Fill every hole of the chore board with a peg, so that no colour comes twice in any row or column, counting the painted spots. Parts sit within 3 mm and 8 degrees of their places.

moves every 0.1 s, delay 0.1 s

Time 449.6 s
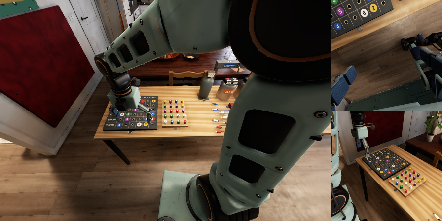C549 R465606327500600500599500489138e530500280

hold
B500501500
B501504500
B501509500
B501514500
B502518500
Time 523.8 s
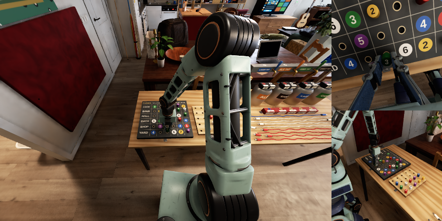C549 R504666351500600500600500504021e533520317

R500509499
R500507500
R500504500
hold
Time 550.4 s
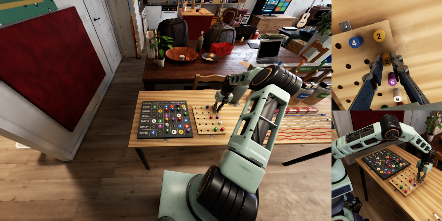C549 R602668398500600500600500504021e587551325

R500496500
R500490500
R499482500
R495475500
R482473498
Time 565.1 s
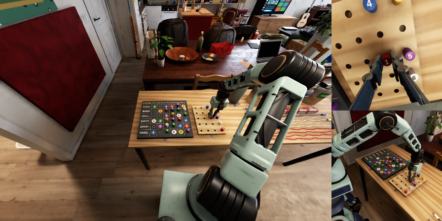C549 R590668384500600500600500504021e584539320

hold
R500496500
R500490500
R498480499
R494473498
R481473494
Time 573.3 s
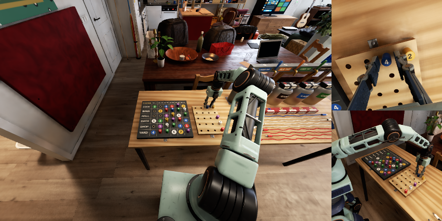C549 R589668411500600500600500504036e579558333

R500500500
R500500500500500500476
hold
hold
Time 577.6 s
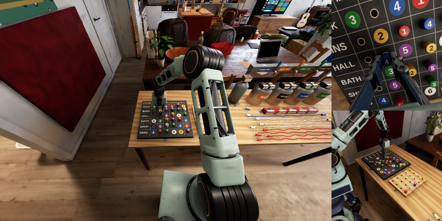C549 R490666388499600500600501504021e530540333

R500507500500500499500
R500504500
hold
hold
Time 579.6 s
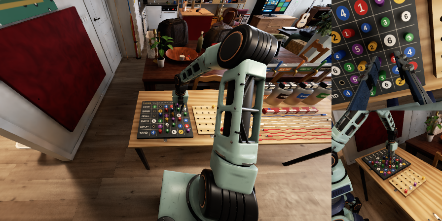C549 R530655382500600500600500504036e553525322

R553500491
R554500491
R555500491
R555500491
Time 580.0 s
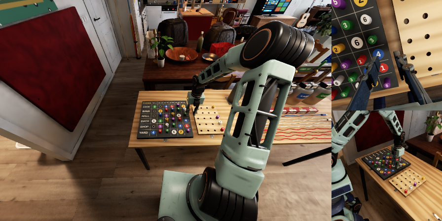C549 R551655378500600500600500504036e562524318

R554500490e528501487
R554500490
R554500491
R553500491
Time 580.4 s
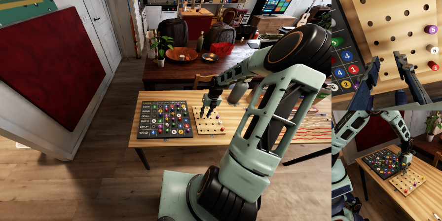C549 R577655374500600500600500504036e577524311

R554502491
R551505491
R542512492
R532519494
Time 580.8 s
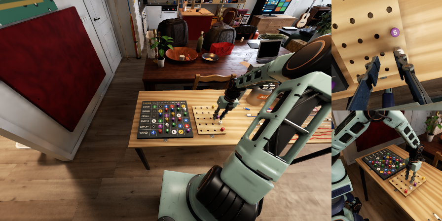C549 R599657371500600500600500504036e587528308

R516524497
R505524500
R499518501
R499510501
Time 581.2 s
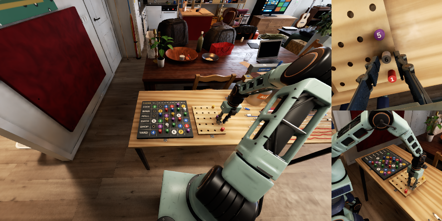C549 R604666370500600500600500504036e590534310

R500504499
hold
R500500500
hold
R500500500500500500476
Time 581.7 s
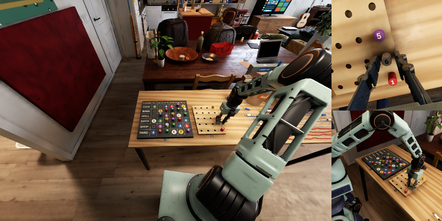C549 R604668370500600500600500504036e590535311

hold
hold
hold
hold
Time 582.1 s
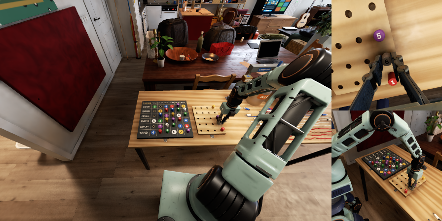C549 R604668370500600500600500504021e590535311

hold
R500499500
R500495500
R500489500
R498480501e499490491
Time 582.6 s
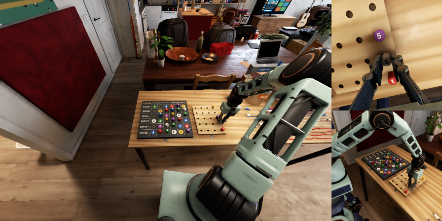C549 R604666370500600500600500504021e590533310

R493472503
R478472509
R462478515
R454488519
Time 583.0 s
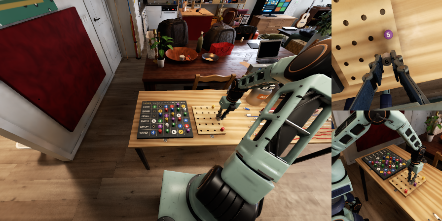C549 R597656373500600500600500504021e587529308

R449495520
R448499521
R448500521
R449501520
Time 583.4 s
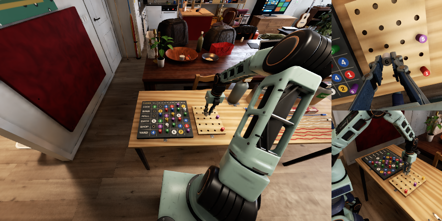C549 R572653382501600500600499504021e573527316

R448500520
R447500521e478508517
R449500521
R449500520
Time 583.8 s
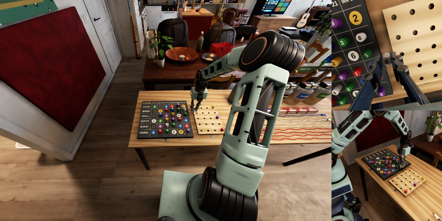C549 R551653390500600500600500504021e565529321

R449500520
R448501520
R449501520
R449500520
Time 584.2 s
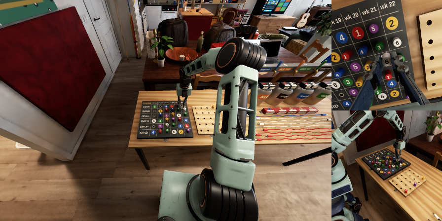C549 R525653399500600499600500504021e550536331

R449500520
R448501521
R449502520e471525514
R454506518e473527513
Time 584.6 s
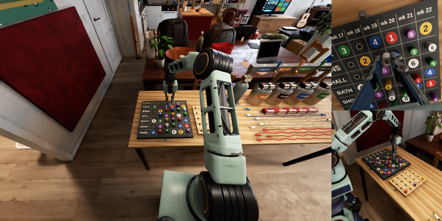C549 R503654408500600499600500504021e536546337

R460511516e474528511
R472517511e480525508
R484520506e489519505
R493516503e495512504
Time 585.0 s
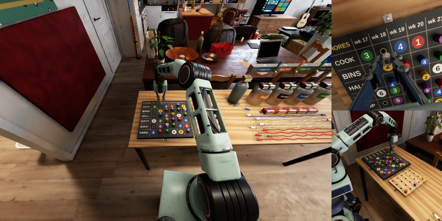C549 R490660412500600499600500504021e527557341

R497510502e498506502
R500505500501500500500e499502502
hold
hold
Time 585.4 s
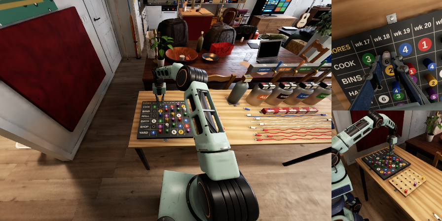C549 R489663413500600500600500504021e526559341

hold
R500502500
R500504500
R500508500
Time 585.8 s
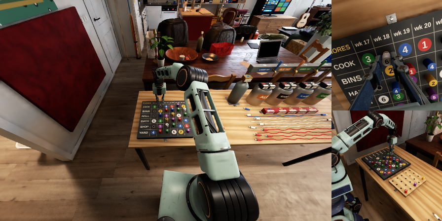C549 R489664413500600500600500504021e526559341

R500510500
R500509500
R500508500
R500504500
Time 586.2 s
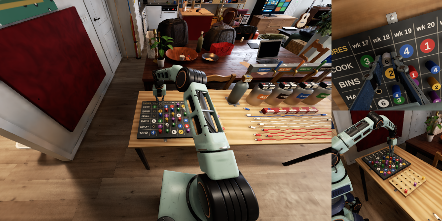C549 R489668413500600500600500504021e526561342

hold
hold
R500501500500500500515
R500500500
hold
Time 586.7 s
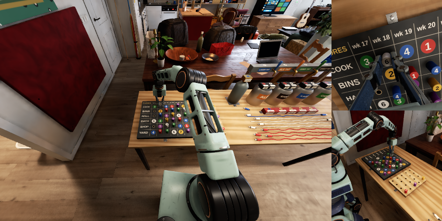C549 R489668413500600500600500504028e526561342

R500497500
R500494500
R500489500
R503480499
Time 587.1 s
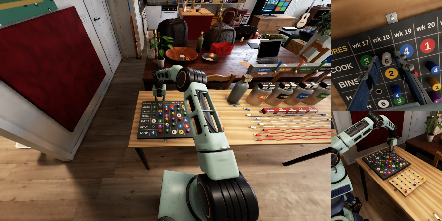C549 R489666413500600500600500504036e526559342

R509473498
R525475494
R540483489499500500500
R550490486
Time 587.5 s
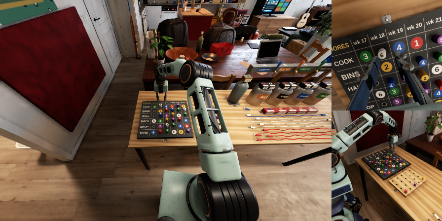C549 R497656411500600501600500504036e534549338

R553496486
R553500486e535483489
R553500486
R554500485
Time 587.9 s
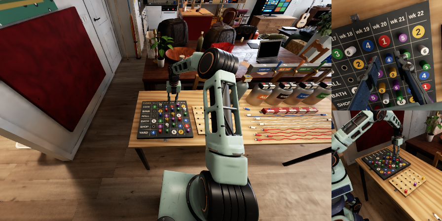C549 R520655405500600500600500504036e549540333

R554500485
R553500486
R553500486
R554500485
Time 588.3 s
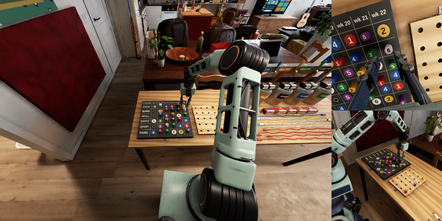C549 R544655399500600500600500504036e561535327

R553500486
R553500486e529498486
R554500485
R554500485
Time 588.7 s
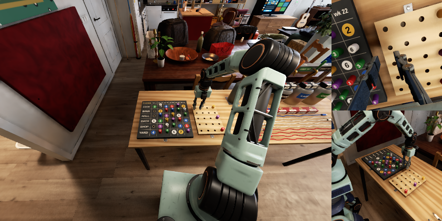C549 R565655394500600500600500504036e571533323

R554500486
R552501486
R550504486
R544512488
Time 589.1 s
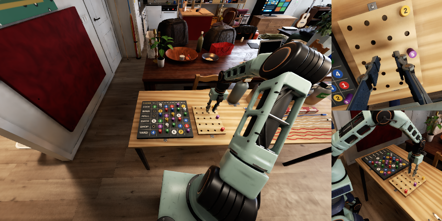C549 R588655388500600500600500504036e581534317

R534520491
R517525495
R505524498
R500517500
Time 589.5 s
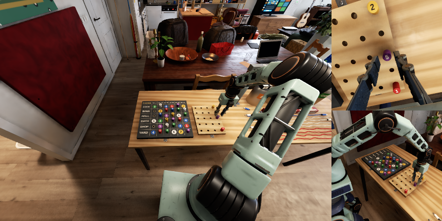C549 R603662384500600500600500504036e589539316

R500511500
R500505501500500500500
hold
R499500500
